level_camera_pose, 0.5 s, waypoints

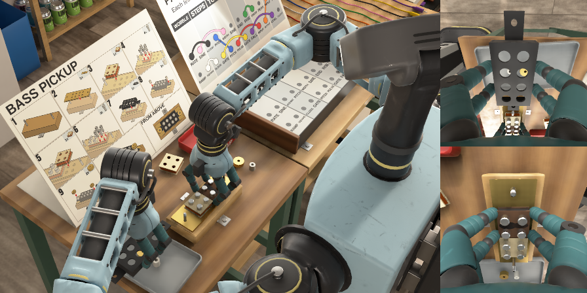R -5 964 772, 0 100 0, 80 0 -59, 39, tips 18 -27 130, 19 28 131, -19 28 131, -19 -27 131. L -138 916 594, 0 100 0, -81 0 59, 48, tips 19 32 130, 19 -32 131, -19 -32 131, -19 32 131. Base. Camera 1016, 1 73 68, 100 -1 0
R499741443500600500580500441039t500500500i500500500m500500500r500500500 L465729398500600500419500559048t500500500i500500500m500500500r500500500 B500500500

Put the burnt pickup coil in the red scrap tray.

R498731448500600500590500457024t500510498i500483495m500484496r500516496 L465729398500600500419500559033t500488498i500519495m500520496r500481495
